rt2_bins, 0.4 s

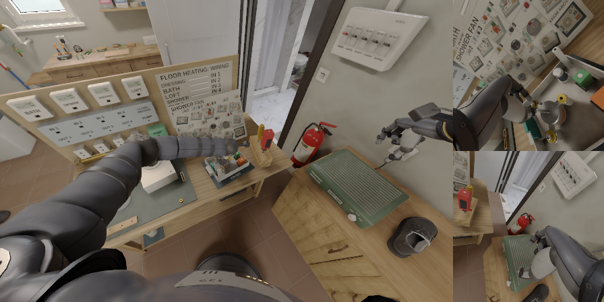R 470 -400 387, 0 0 -100, 99 -14 0, 37, tips 15 11 124, 15 82 126, 6 44 74, -10 40 66, -22 39 60. L 614 133 73, -6 19 -98, -86 -51 -5, 7, tips 15 -32 125, 15 -63 126, 7 -44 74, -10 -40 65, -21 -39 59. Base. Head 8 50. Camera 126 10 717, 64 9 -77, 14 -99 0

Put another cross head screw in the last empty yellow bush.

0 128 128 128 128 128 128 158 128 128 128 128 128 128 128 128 128 128 128 128 128 128 128 124 131 144 128 128 128 236 128 128 128 128 128 128 128 128 128 128 128 129 128 128 128 128 128 128 128 128
